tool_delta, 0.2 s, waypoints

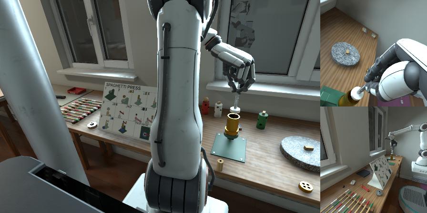R 298 276 653, 12 99 -4, 83 -12 -54, 0, tips 22 55 177, 33 73 178, 9 78 178, -14 61 79, -31 59 72. Base. Camera 1397, -3 46 89, 100 7 0

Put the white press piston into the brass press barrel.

R496496507501499501500t499509498i499497499m500494497r500500500l501500500
